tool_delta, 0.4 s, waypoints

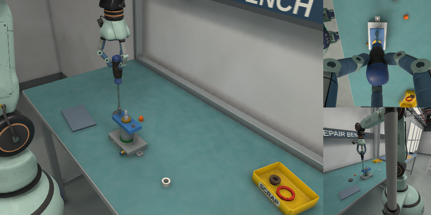R -139 412 888, 0 100 -2, 99 0 16, 26, tips 0 -21 146, 18 9 146, -19 11 146. Base. Camera 1591, 2 55 83, 100 -3 0

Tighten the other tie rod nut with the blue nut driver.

R500502502502499601485t500522488i477484485m523482485
